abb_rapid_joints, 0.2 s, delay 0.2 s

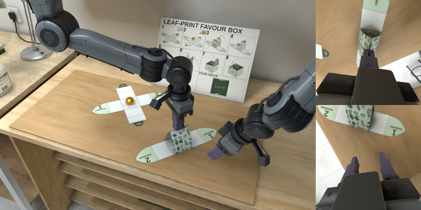R joints 14 64 -122 101 33 -10 16, 38 -278 94, 23 43 -87, 94 -35 8, 52. L joints 0 0 -83 79 2 -80 36, 87 -135 105, 0 0 -100, -71 -70 0, 2. Torso joints 764. Base. Camera -541 -305 724, 72 27 -63, 34 -94 -2
T_ROB_R: MoveAbsJ [14.4,63.7,-122.2,100.7,33.2,-9.9,16.4], vmax, fine, tool0;
T_ROB_R: g_MoveTo 51.9;
T_ROB_L: MoveAbsJ [-0.3,-0.5,-82.9,79.3,1.8,-79.6,35.8], vmax, fine, tool0;
T_ROB_L: g_MoveTo 2.2;
Set_torso [764.4];
Set_base [0.0,0.0,0.0];

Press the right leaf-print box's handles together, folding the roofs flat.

T_ROB_R: MoveAbsJ [23.6,65.8,-122.1,102.3,17.6,-10.5,11.7], vmax, fine, tool0;
T_ROB_R: g_MoveTo 11.9;
T_ROB_L: MoveAbsJ [-0.3,-1.0,-82.8,77.0,1.8,-77.8,35.7], vmax, fine, tool0;
T_ROB_L: g_MoveTo 2.1;
